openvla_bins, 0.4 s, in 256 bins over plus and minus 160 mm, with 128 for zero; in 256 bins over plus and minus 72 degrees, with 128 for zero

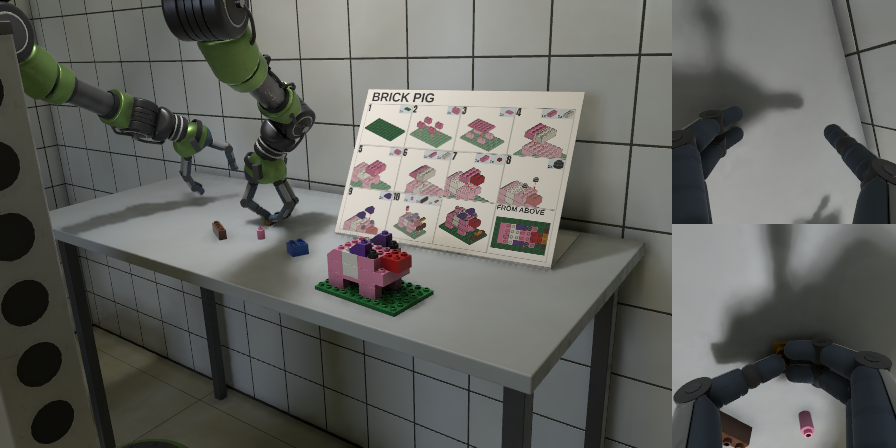R -136 -5 1306, 9 95 30, 95 2 -32, 0, tips 0 -8 127, 12 9 130, -12 8 129. L -292 -116 1493, 36 69 64, 83 -54 12, 80, tips 0 49 145, 12 -47 146, -12 -48 147. Base. Camera 1138, -6 -95 -31

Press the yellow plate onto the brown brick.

128 128 127 130 128 125 0 128 128 128 128 128 128 128 128 128 128 128 128 128 128 128 163 128 128 128 128 128 128 128 128 128 128 128 128
